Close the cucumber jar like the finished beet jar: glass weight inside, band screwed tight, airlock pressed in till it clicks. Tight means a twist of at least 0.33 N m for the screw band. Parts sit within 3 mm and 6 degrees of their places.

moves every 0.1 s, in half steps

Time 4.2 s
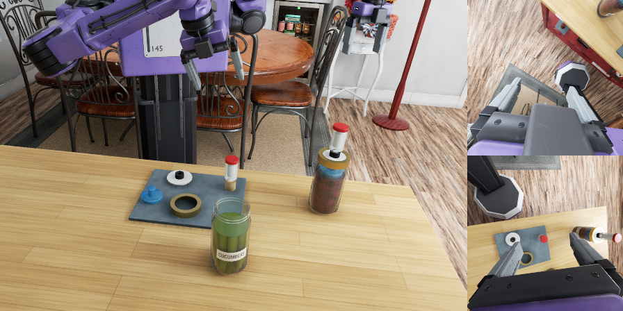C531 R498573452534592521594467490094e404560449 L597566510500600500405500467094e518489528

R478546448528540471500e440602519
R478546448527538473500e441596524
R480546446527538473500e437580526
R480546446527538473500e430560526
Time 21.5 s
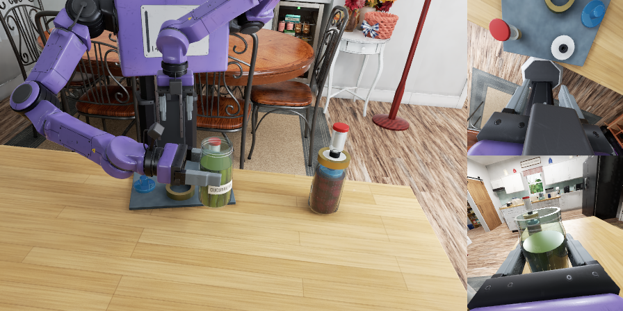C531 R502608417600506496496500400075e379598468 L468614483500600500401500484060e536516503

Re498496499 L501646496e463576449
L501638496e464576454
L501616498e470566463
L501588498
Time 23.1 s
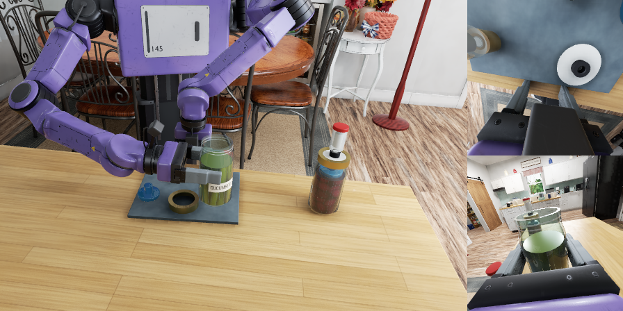C531 R502607417600506496496500400075e379598467 L482643467500600500400500504060e541536496

L524498473500512500500
L516496484500508500488
L507480497498502499500
L504456508498496499500e517474514
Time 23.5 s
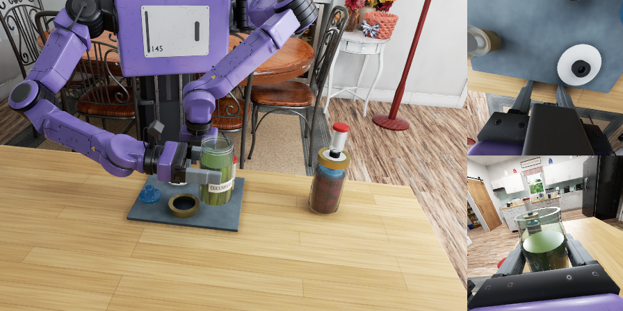C531 R502607417600506496496500400075e379598467 L485642463500600501400500510048e544537496

L501418513498490499500
L502386511500482500500
L507362507500476500500e522416545
L519354501500472500500e528416554
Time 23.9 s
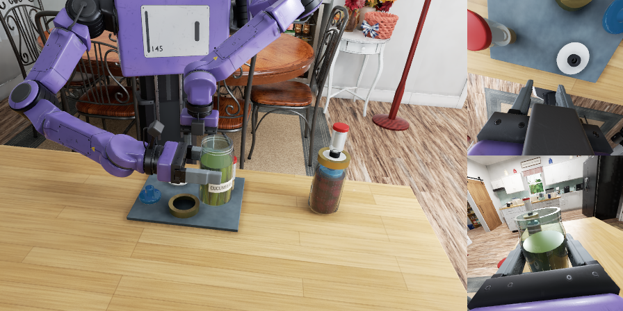C531 R502607417600506496496500400075e379598467 L486628464500600500400500502048e546528501

L548370488500468500500e541432559
L582396475500466500500e555452561
L613434463502468501500e563480557
L634466453502470501500e566500549
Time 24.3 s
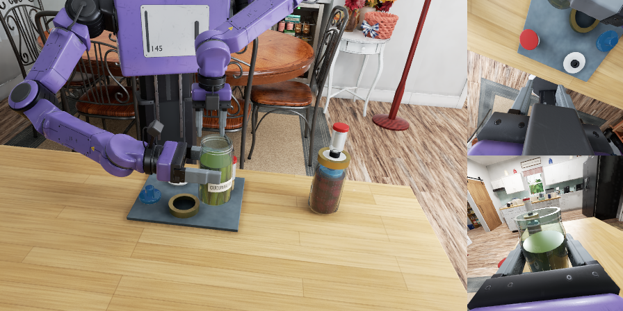C531 R502607417600505496496500400075e379597468 L495611461500600499401500486048e554519510

L645488449502472501500e561516541
L645498449501472498500e555520537
L625502456501476498500e542520527
L599502468500482497500e530516519
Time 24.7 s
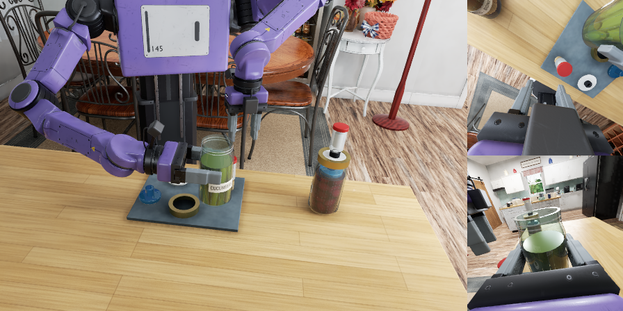C531 R502608417600506496496500400075e379598467 L516609453499600500404499472048e562522516

L563500481498488499500
L534500490
hold
hold
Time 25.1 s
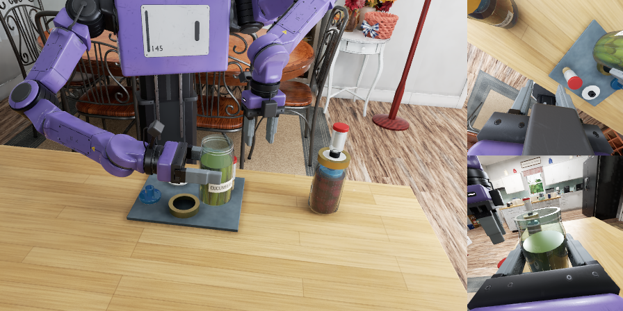C531 R502607417600506496496500400075e379597468 L524610451500600500406500467048e565523517

hold
hold
B500500497
B500500487
B500500472
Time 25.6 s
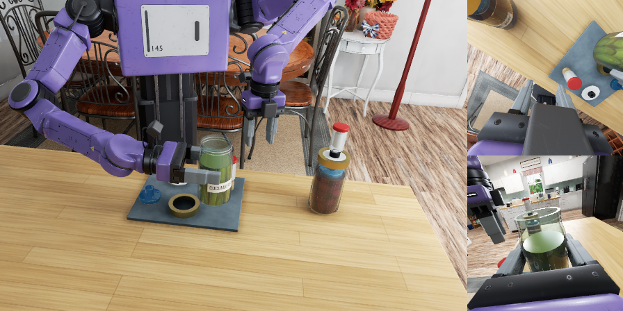C531 R501607417600506495495500400075e378597468 L523610450500600500405500468048e565523516

R494496501 L496498499 B500500456
R493496500500502497500 B500500443
B500500433
L496498502 B500500426
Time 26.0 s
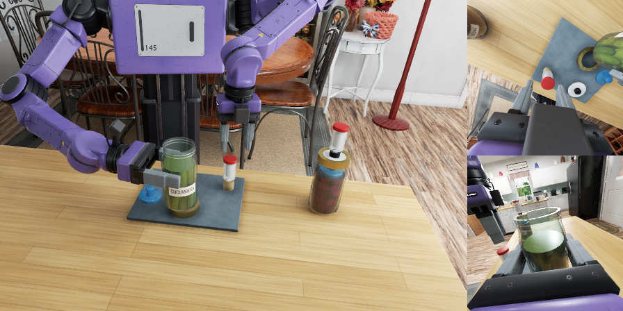C531 R479608411598505480480500402075e365598481 L506610440500600500402500482048e557523500

B500500422
R499496502 B500500421
L499498502 B500500424
B500500430
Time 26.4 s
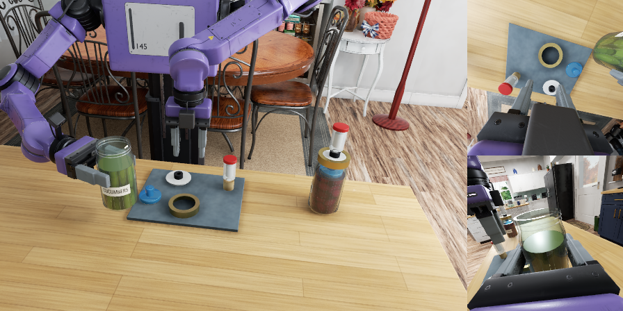C531 R446607408591505459459500409075e350598502 L479610432500600500400500504048e541523478

B500500438
B500500449
R503494502 L503500502500500500500 B500500463
B500500479
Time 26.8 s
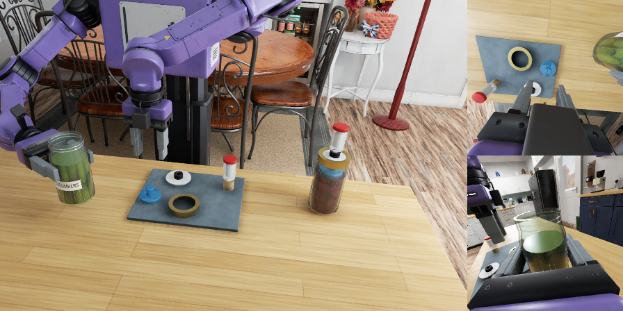C531 R423608411584505445445500416075e343598518 L459610429500600500402500519048e528523465

R506496502
R507496500 L506498502
hold
L503498502
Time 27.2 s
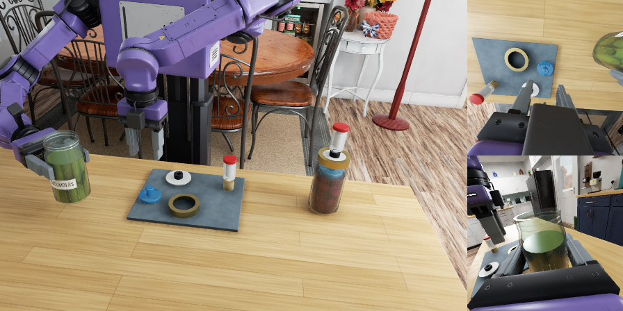C531 R422607412583505444444500417075e343598519 L458610429500600500402500520048e527523464

hold
hold
R507498517500496500500 L500506503500496500500
R516500536500492500500 L500514503500492500500
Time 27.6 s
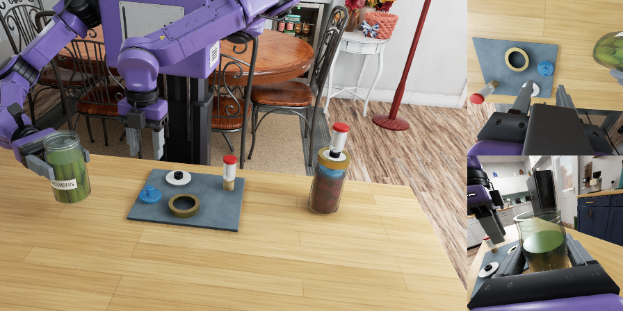C531 R422607412583505444444500417075e343598519 L458610429500600500402500520048e527523465

R528502567500486500500 L500530503500486500500
R538504591498480499500 L499542502500482500500
R546506611498476499500 L499550502500476500500
R552508620498472499500 L499552502500472500500
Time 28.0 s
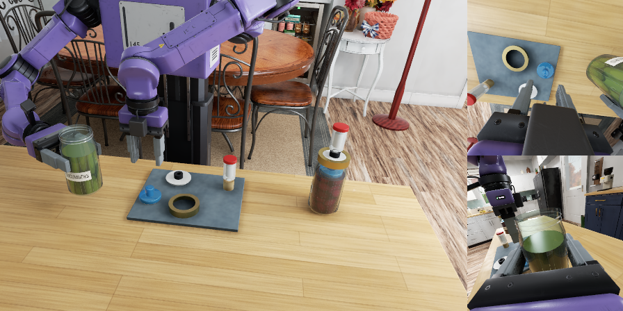C531 R426608421586505450450500413075e340599524 L458614429500600500401500514048e525524464

R552514620500468500500 L500552503500470500500e485516490
R551522615500468500500 L499550502500470500500e485518490
R542534599500474500500 L500546503500472500500e490518490
R533544578 L500542503500476500500
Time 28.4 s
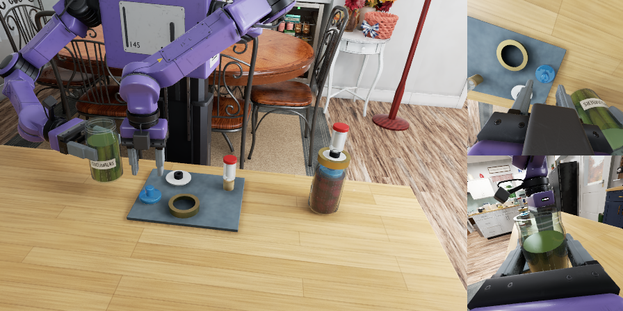C531 R434612440594505465465500406075e338600530 L458623429500600501400500496048e523526462

R521550550 L500532500498480499500
R512550528 L500524503498486499500
R505542513 L500516500500490500500
R501532506 L500510500499494502500
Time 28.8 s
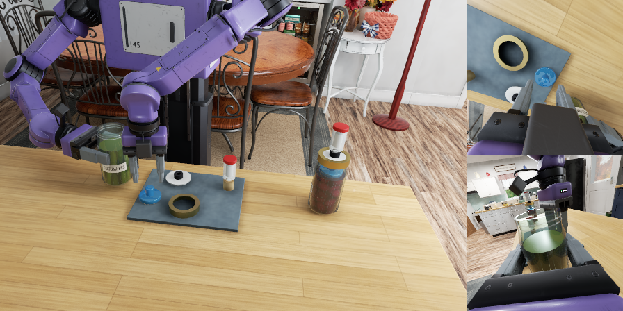C531 R437619446595505468468500405075e339603533 L458627429501600500401501487048e521528461

R500518503
hold
L500500503
hold
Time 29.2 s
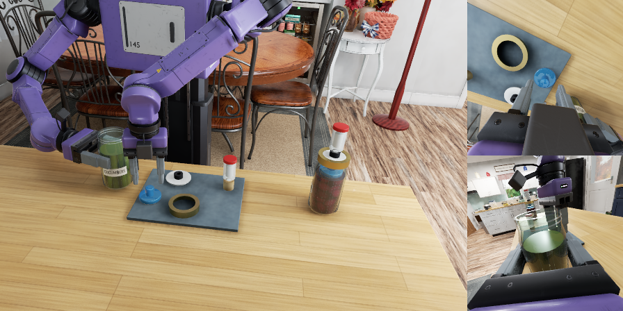C531 R437622446595505468468500405075e340604533 L458628429500600500401500486048e521528461

R502502501
hold
L500502500
L500520500
L499538502
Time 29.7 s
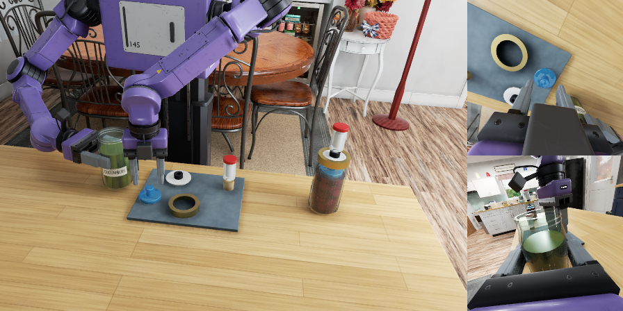C531 R436622446595505468468500405075e340604533 L458629429500600500401500486048e521528461

L500548503
L500546503
L502532501
hold
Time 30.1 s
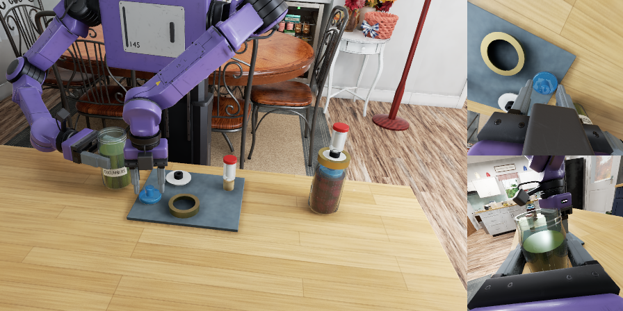C531 R436622446595505468468500405075e340604533 L458636430500600500401500486048e519531459

L500506500500500500500
L500500500500500500462
hold
hold
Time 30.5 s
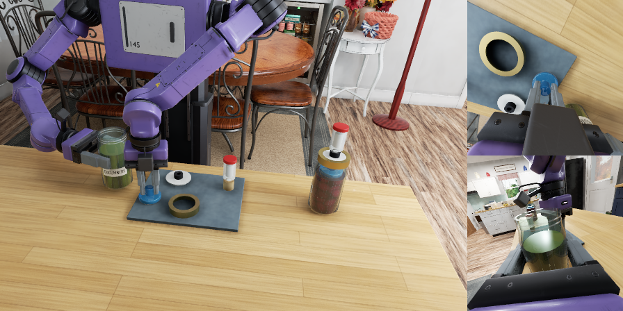C531 R436622446595505468468500405075e340604533 L458636430500600500401500486020e519532459

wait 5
L501498498
Le504508498
hold
hold
hold
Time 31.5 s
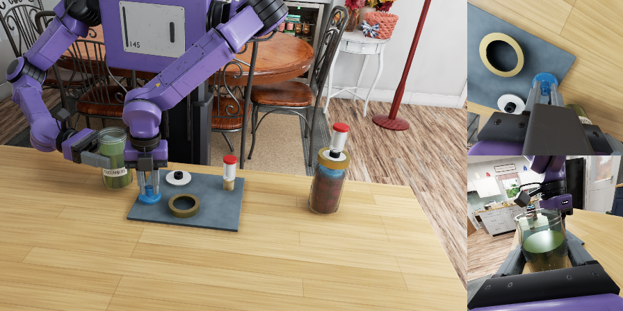C531 R436622446595505468468500405075e340604533 L458636429500600500401500486020e519532459

hold
L499476502500492500500
L499450502500484500500
L498414503500472500500
